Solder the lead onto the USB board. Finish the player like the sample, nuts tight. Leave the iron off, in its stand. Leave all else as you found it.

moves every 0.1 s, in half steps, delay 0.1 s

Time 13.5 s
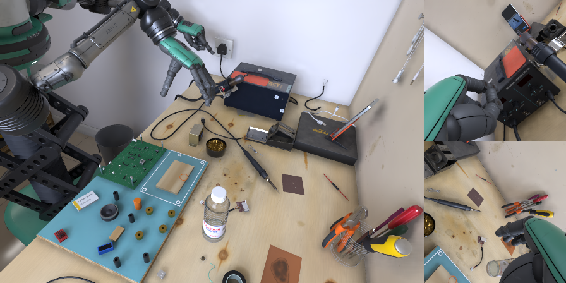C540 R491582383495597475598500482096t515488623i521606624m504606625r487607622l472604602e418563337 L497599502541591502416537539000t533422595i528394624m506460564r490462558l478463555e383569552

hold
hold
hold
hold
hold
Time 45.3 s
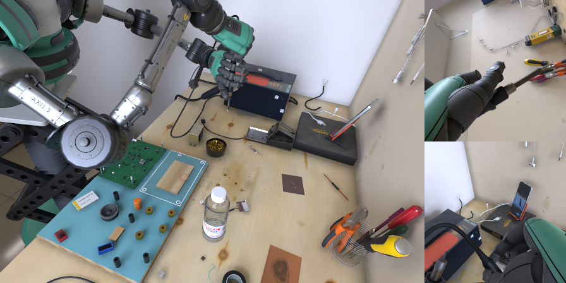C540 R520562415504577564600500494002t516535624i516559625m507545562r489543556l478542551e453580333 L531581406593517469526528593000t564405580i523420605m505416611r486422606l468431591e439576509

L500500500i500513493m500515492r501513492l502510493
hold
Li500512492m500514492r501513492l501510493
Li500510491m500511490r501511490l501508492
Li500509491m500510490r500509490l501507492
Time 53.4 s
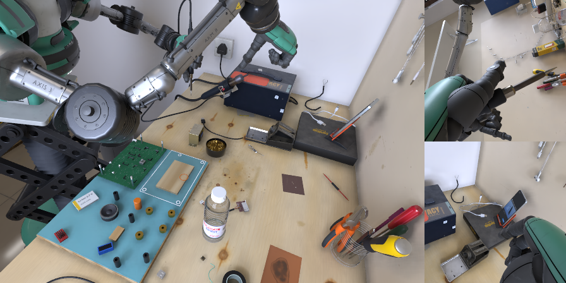C540 R538562395491593536597500524072t515487623i515605624m506544574r490540566l479539559e459566335 L504576419593517468526528592000t566405579i522454576m505457570r488460563l471456558e419578527

R509548510491488496500t500512501i500492501
R512568513486484496500t500513501i500488501
R512570513484482494500t500510497i500492499
R511574511483482492500t500511492
R511574511483482492500t501513483i500494490
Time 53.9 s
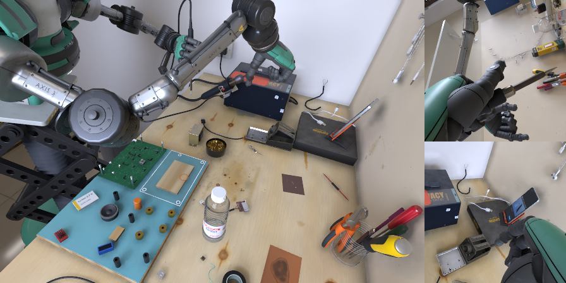C540 R541577397491597524593499537045t515507621i515590625m506544574r490540566l479539559e459570336 L504576419593517468526528592000t566405579i522454576m505457570r488460563l471456558e419578527

R512574513483482492500i501489483
R513574515486484494500t501510490i501490484
R512574513486484494500t501510497i501491491
R510572512485484492500t501511499i501490498
R508568512486484494500t501510500i501489500
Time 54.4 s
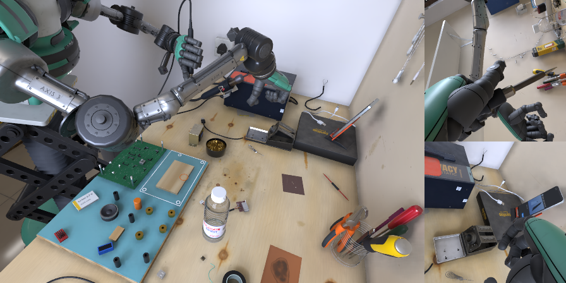C540 R544597400495599510586499551019t517524607i517573608m506544574r490540566l479539559e458575340 L504576419593517468526528592000t566405579i522454576m505457570r488460563l471456558e419578527

R507564510488486495500
R507558509493490496500i501495500
R504550507495494497500t500497500i501497500e496510501
R502546506497496497500t499498500
R503546503498496499500t500501500
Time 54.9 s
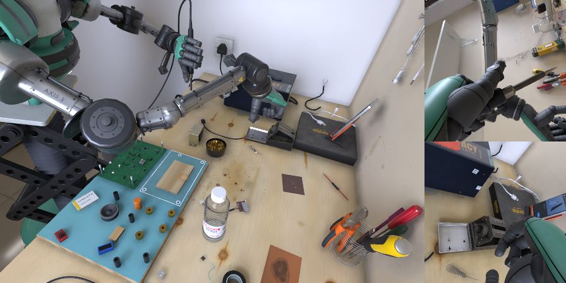C540 R545611402498600503582500558011t517528607i518564608m506544574r490540566l479539559e457578342 L504576419593517468526528592000t566405579i522454576m505457570r488460563l471456558e419578527

R504546505499496498500t500501499i500497499
R502546508499496498500t501505497i501493497m500500498r500500498l500500498
R502546506498496499500t500501500i499500500m500500501r500500501l500499500
R502546506498496499500i499502501m500500501r500500501
R502546506l500500501
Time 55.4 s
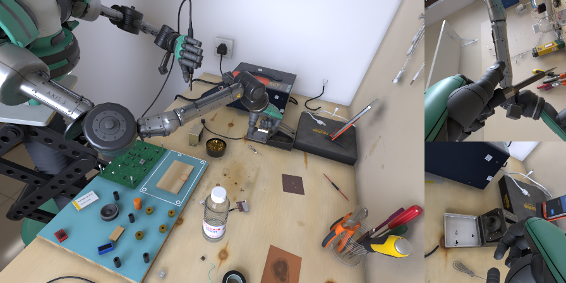C540 R546623404499600501579500561006t518531606i518562608m506543574r490540566l479539559e456582344 L504576419593517468526528592000t566405579i522454576m505457570r488460563l471456558e419578527

R500548506498496499500
R502546506497496497500
R501542504
R501524504499498498500
hold
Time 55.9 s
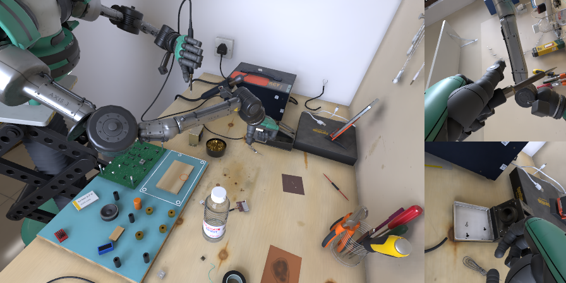C540 R546634405500600500578500563007t517531607i518563608m506544574r490540566l479539559e455585347 L504576419593517468526528592000t566405579i522454576m505457570r488460563l471456558e419578527

R500498500
hold
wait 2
R499518498
R501536498
R501544498
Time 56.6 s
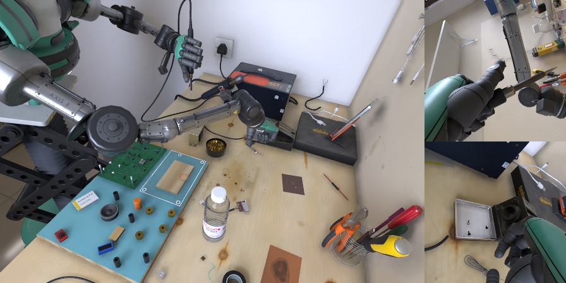C540 R546637405500600500578500563007t517531607i518563608m506544574r490540566l479539559e455586348 L504576419593517468526528592000t566405579i522454576m505457570r488460563l471456558e419578527

R501538498
R500524500
hold
hold
hold
R499500498
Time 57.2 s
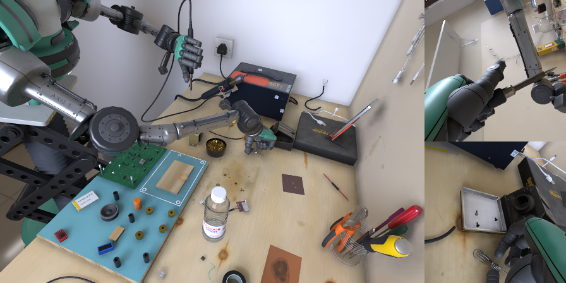C540 R547643405500600500578500563007t517531607i518563608m506544574r490540566l479539559e455587350 L504576419593517468526528592000t566405579i522454576m505457570r488460563l471456558e419578527

R499504498
R500506500
R500508500
R500508500
R498510501
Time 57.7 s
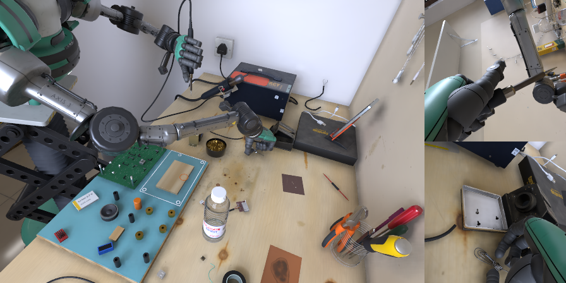C540 R547644405500600500578500563007t517531606i518562607m506544574r490540566l479539559e454587350 L503576419593517468526528592000t566405579i522454576m505457570r488460563l471456558e419578527

R498498501
Ri500501501
hold
hold
hold
R500500500
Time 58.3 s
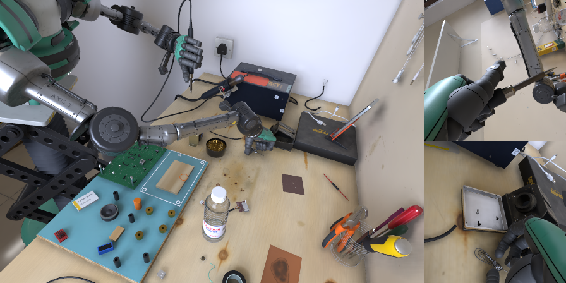C540 R546643405500600500578500563007t517531606i518563608m506544574r490540566l479539559e454587350 L504576419593517468526528592000t566405579i522454576m505457570r488460563l471456558e419578527

Rt500505500i500495500
hold
Ri500495500
Rt500502500i501495500
Ri501495500
Rt500498499i500499499
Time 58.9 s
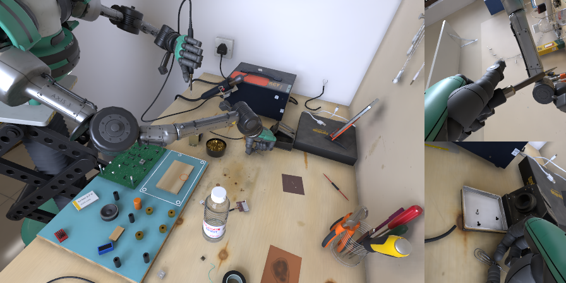C540 R547643405500600500578500563000t517535607i519557608m506543574r490540566l479539559e454587350 L504576419593517468526528592000t566405579i522454576m505457570r488460563l471456558e419578527

Rt500501498i500498498m500500497r500500497l500500498
R499502498t501502498l501500497
Rt501504499i501497499m500500497r500500497
R500502500m500500497r500500497l501501498
Ri500496499m500500497r500500497l500500498
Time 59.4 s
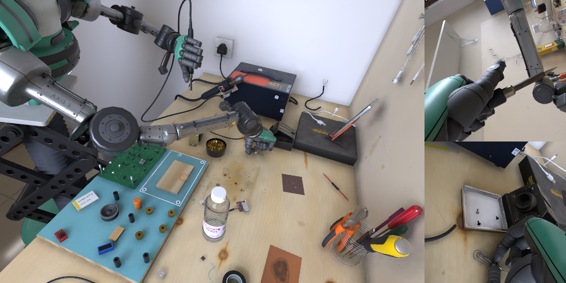C540 R547644405500600500578500563000t518535606i519556608m506544571r490540563l479539557e454587350 L504576419593517468526528592000t566405579i522454576m505457570r488460563l471456558e419578527

Rm500500497r500500497l500500498
Rm500500497r500500497l500500498
hold
Rm500500497r500501498l500501498
hold
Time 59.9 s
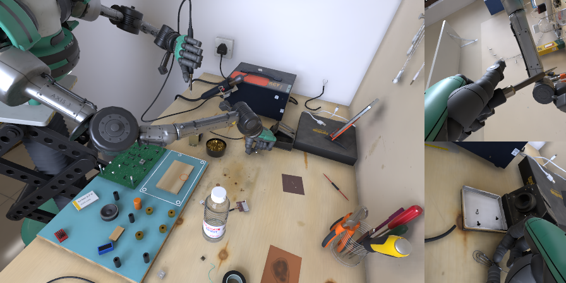C540 R547643405500600500578500563000t518535606i519556608m506544566r490540559l479540553e454587350 L503576419593517468526528592000t566405579i522454576m505457570r488460563l471456558e419578527

hold
R500496500m500501499r500502499l500501500
R498490501
R500486500
R500484500t501505498i501496498
R499484498
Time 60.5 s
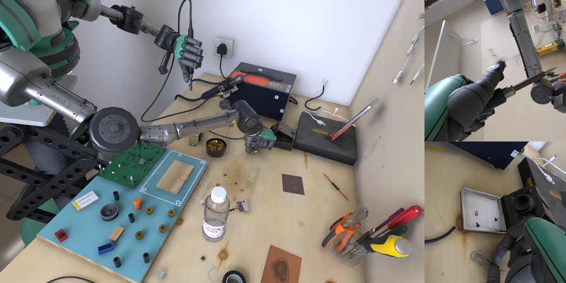C540 R547642405500600500578500563000t518535606i519555608m506545564r490542557l478541552e455587349 L504576419593517468526528592000t566405579i522454576m505457570r488460563l471456558e419578527

R500484500
R500490500
hold
hold
R486498481500488500500
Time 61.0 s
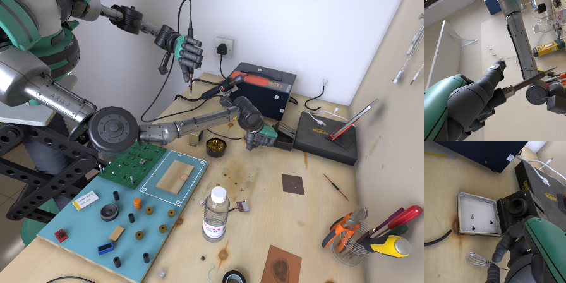C540 R547639405500600500578500563000t518535606i519555608m506545564r490542557l478541552e455587349 L504576419593517468526528592000t566405579i522454576m505457570r488460563l471456558e419578527

R474498459500476500500
R465498441501468502500
R462500438501466502500
R461498436501464502500
R460498437501464502500
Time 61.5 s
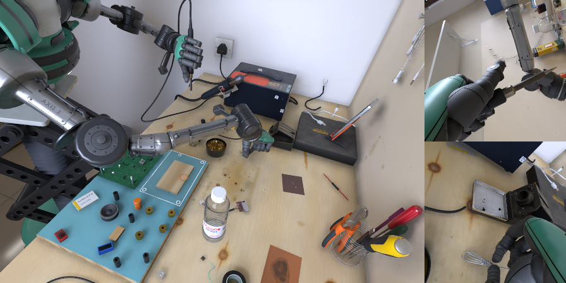C540 R541639395500600500564500577000t518536606i519555608m506545564r490542557l478541552e451588340 L504576419593517468526528592000t566405579i522454576m505457570r488460563l471456558e419578527

R460496437500464500500
R462500438500464500500
R469504446501470502500
R476510459501478502500
R486518479501486502500
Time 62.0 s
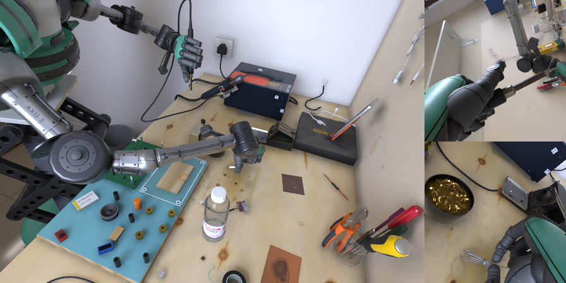C540 R531640378500600500536500593000t518536606i519555608m506545564r490542557l478541552e446588329 L504576419593517468526528592000t566405579i522454576m505457570r488460563l471456558e419578527

R493522491
R498516501
R500506500
R500500500
hold
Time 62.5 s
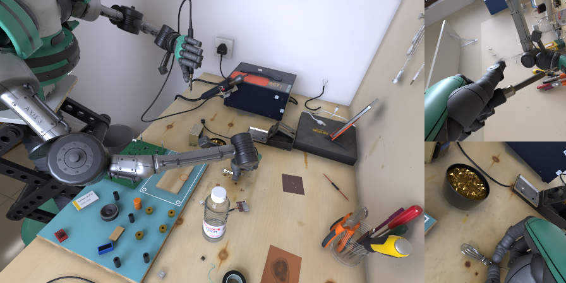C540 R530643376499600500532500595000t519538605i519553607m506545564r490542557l478541552e446589329 L504576419593517468526528592000t566405579i522454576m505457570r488460563l471456558e419578527

Rt499501500i500498500
hold
Rt499498500i499502500m500500502r500499502l501499501
Rt500494503i499508501m500498504r500499504l500500503
Rt500491502i499512501m500499508r500497505l500499504
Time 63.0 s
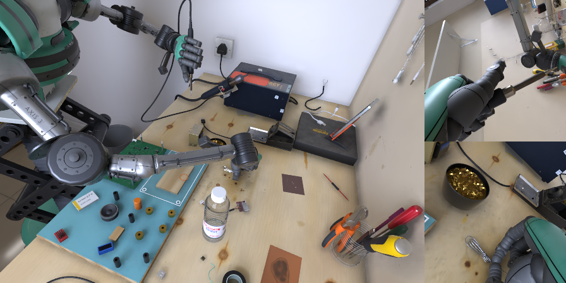C540 R530643376499600500532500595000t518538605i519553607m506544565r490542558l479541553e445589329 L504576419593517468526528592000t566405579i522454576m505457570r488460563l471456558e419578527

Rt500492502i499510501r500499506
Rt500496500m500500505
Rt500499499m500500503r500501503l500500502
hold
Rr500500501
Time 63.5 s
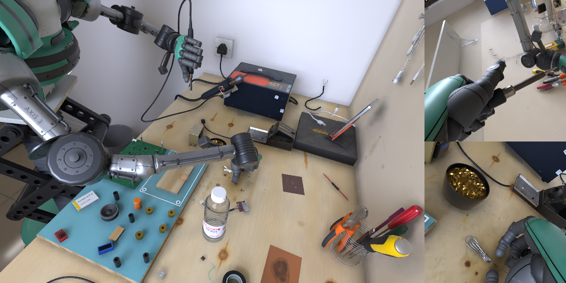C540 R530643376499600500532500595009t518530607i518565608m506543574r490541566l478540558e445589329 L504576419593517468526528592000t566405579i522454576m505457570r488460563l471456558e419578527

Rl501499502
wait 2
R500478500
R500458500
R500438500
R498434501
R500436500
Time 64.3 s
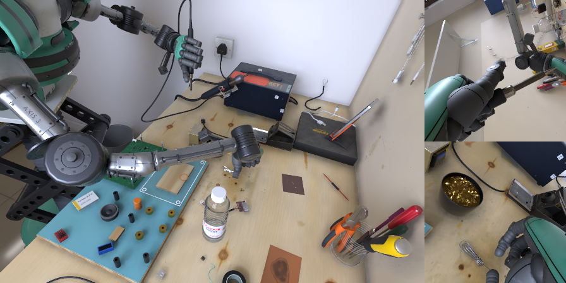C540 R530636376500600500532500595009t518530606i518565608m506543574r490540566l479539560e446587328 L504576419593517468526528592000t566405579i522454576m505457570r488460563l471456558e419578527

R500448500
R500468500e504484491
hold
hold
hold
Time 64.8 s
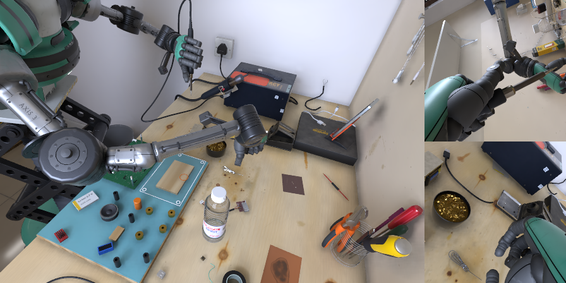C540 R530626376499600500532500595009t518530606i518565608m506543574r490540566l479539560e447583325 L504576419593517468526528592000t566405579i522454576m505457570r488460563l471456558e419578527

hold
R507496509499514502500t500503500i500497500
R514494515500528506500t500505500i500495500
R519492522500534508500i501495500
R519494522500536508500i501495500
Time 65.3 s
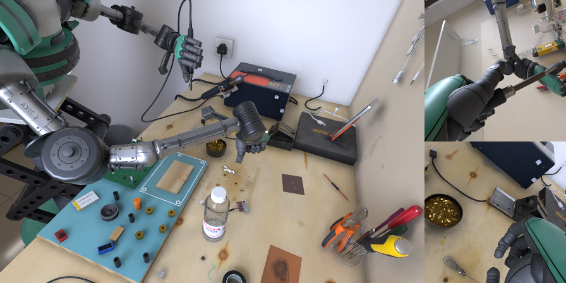C540 R532625379496600500546502589003t518534606i518560608m506543574r490540566l479539560e448583326 L504576419593517468526528592000t566405579i522454576m505457570r488460563l471456558e419578527

R520494521500538508500i501495500
R520492519500538508500t500501500i500495500
R520492519500538508500t500502500i500495500
R520492521498538509500t500503500i500495499
R520494521499538511500t500503500
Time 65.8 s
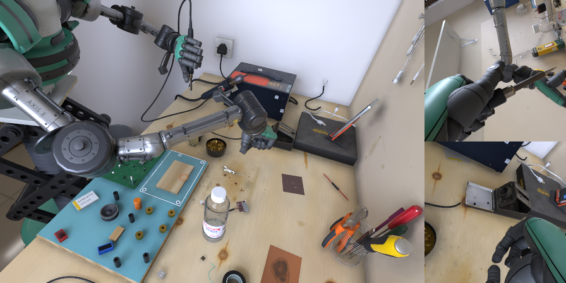C540 R537623384488599502572507569000t518537606i519553608m506543574r490540566l479539560e451582331 L504576419593517468526528592000t566405579i522454576m505457570r488460563l471456558e419578527

R520492521501538510500t500503500
R520492519500538508500t500504500i500499500
R518494520498538509500t500504500
R518492520498538509500t500500499
R519492522500536508500t500502498i501497498m500500498r500500498l500500499
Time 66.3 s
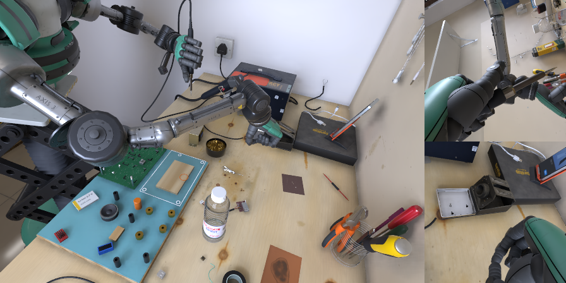C540 R542622389481598507590515541000t518540607i519552608m507543574r490540566l479539560e455581337 L504576419593517468526528592000t566405579i522454576m505457570r488460563l471456558e419578527

R520492521500536508500i501496498m500500497r500500497l500500497
R520494519498538509500t501504498i501496498m500500497
R520492519498538509500t500502499i500497499m500500497r500500497l500500497
R518492520500538508500i500498499m500500497l500501498
R518492520500536508500r499501498
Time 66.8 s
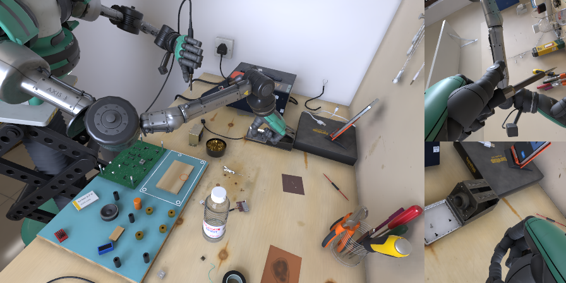C540 R547620395477596514597522510000t517539606i519551608m507543570r491540562l479540556e459577346 L504576419593517468526528592000t566405579i522454576m505457570r488460563l471456558e419578527

R515494517500530508500
R510496512499518504500
hold
R500498500
hold
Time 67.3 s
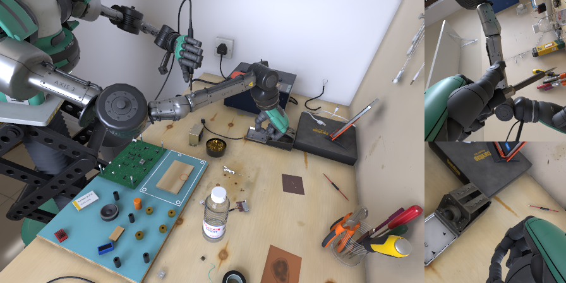C540 R549619398475595517597526496000t517539606i519551608m507543569r490541561l478540555e461575351 L504576419593517468526528592000t566405579i522454576m505457570r488460563l471456558e419578527

Ri500499499 B500500499
B499496490
B498489473
R499500496 B497482455
B496477442
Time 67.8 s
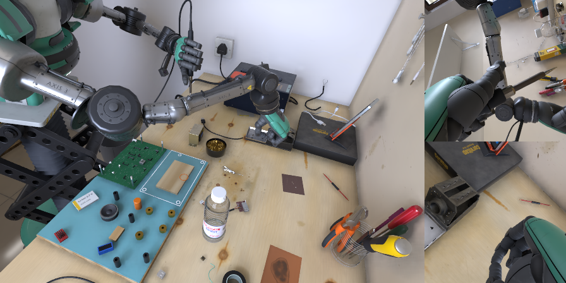C540 R547619388476596518596526491000t517540606i519551608m507543569r490541561l478540555e459575347 L503576411592517464531528591000t566405579i522454576m505457570r488460563l471456558e423578524

B495474435
B495475436
B496479444
B497485459
Rt500501499 B499492478
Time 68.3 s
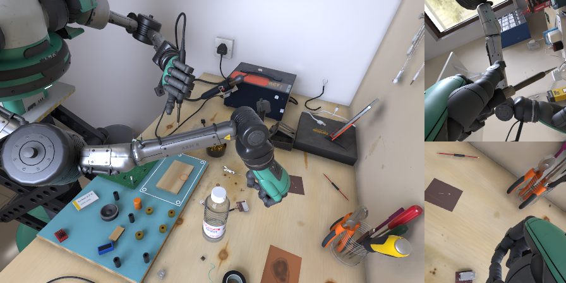C540 R536619338481595523592526472000t517540606i519551608m507543569r490541561l478540555e441575319 L498576371582517446549528583000t566405579i522454576m505457570r488460563l471456558e443578499

hold
hold
hold
hold
hold
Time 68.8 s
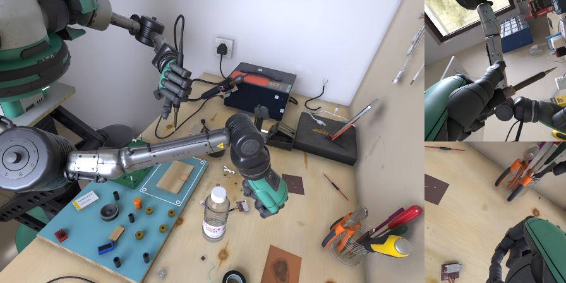C540 R534619335481595523592526470000t517539606i519551607m507543569r490541561l478540555e437575314 L497576368581517444551528581000t566405579i522454576m505457570r488460563l471456558e446578495

R499514498 L508510500500488506500
R501528502 L518522505496476516500
R499538502t501502499 L525530508495468520500
R499534502 L527530507495464520500
R498522501 L527530507495464520500
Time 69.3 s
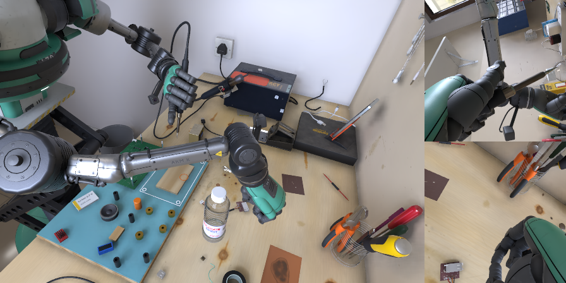C540 R534625335481595523592526470000t517539606i519551607m507543569r490541561l478540555e437576315 L501581369587524457534534588000t566405579i522454576m505457570r488460563l471456558e443587491

Rt500502499 L527532507495464520500
L527530509495464520500
L527530507495462520500
R499500498 L529530507495462520500
L528530505495464520500
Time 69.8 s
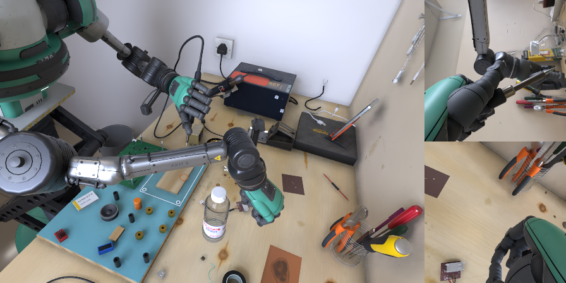C540 R534626335481595523592526470000t517539606i519551607m507543569r490541561l478540555e437578315 L509590372591540487495542591000t566405579i522454576m505457570r488460563l471456558e435605475

L529530507495464520500
L529530507495464520500
L531530506495464520500
L531530506495464520500
L531530506495464520500e503504443
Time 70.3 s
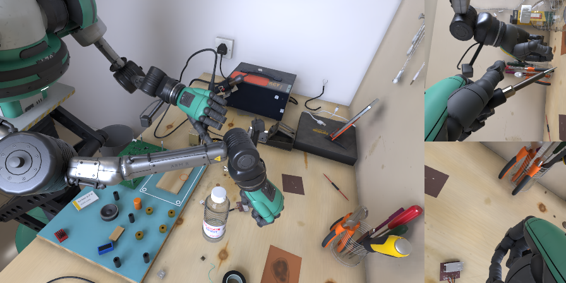C540 R534627334481595523592526470000t517539606i519551607m507543569r490541561l478540555e437578315 L517599375582556512460542581000t566405579i522454576m505457570r488460563l471456558e431612459

L531530506495466520500e521490457
L531528506495466520500e539478468
L531528508495464520500e546470473
L531528508495464520500e546464473
L533528507495464520500e543462469
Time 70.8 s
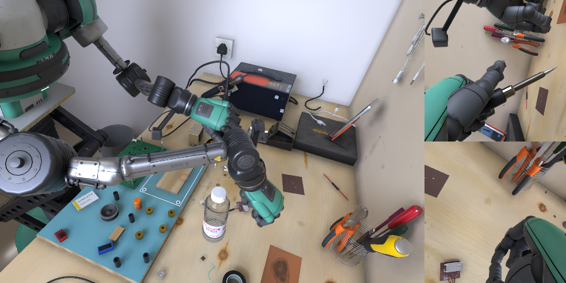C540 R534627334481595523592526470000t517539606i519551607m507543569r490541561l478540555e437578315 L524607378564570532430536562000t566405579i522454576m505457570r488460563l471456558e440606451

L534530509493464521500e532470460
L533530507493466521500
Rt500503499i500497499 L531530508493466521500
L530530504495466520500
L524534496495468520500e520464445
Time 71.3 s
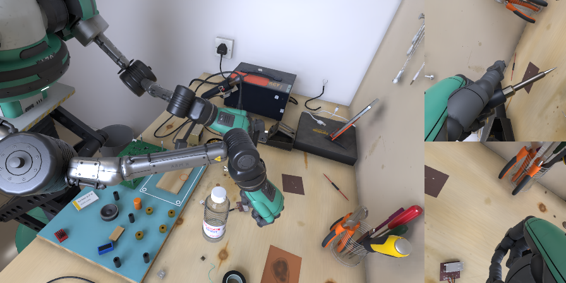C540 R534627334481595523592526470000t517539606i519551608m507543569r490541561l478540555e437578315 L531615380541580543411525538000t566405579i522454576m505457570r488460563l471456558e445601441

Rt501502499i501498499 L517536487496472516500e522458452
L511538478498484509500e518464466
L502542470499494504500e512474476
Rt500502499 L497540466e509480479
Ri500499499 L495534468e505482480
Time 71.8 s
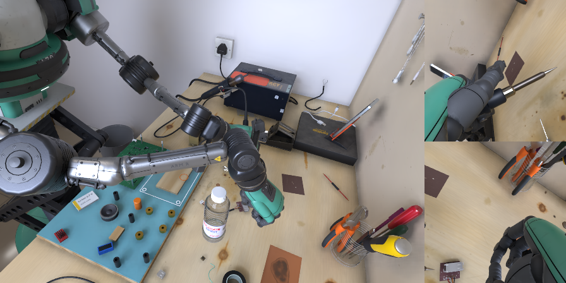C540 R534627335481595523592526470000t518539606i520551608m507543569r490541561l478540555e437578315 L534626375526584547404517523000t566405579i522454576m505457570r488460563l471456558e450591429

L496520478e503488487
Le499496496
hold
hold
hold
